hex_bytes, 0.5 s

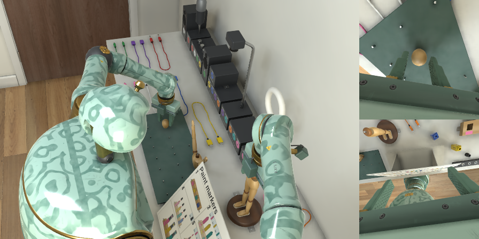R 224 867 597, 0 100 0, 34 0 -94, 110. L -13 1273 1206, 0 100 0, 87 0 -50, 42. Base. Camera 1322, 3 72 69, 100 -4 0

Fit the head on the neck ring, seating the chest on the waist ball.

8008008008008008000008038048BD8008008009DD800800800
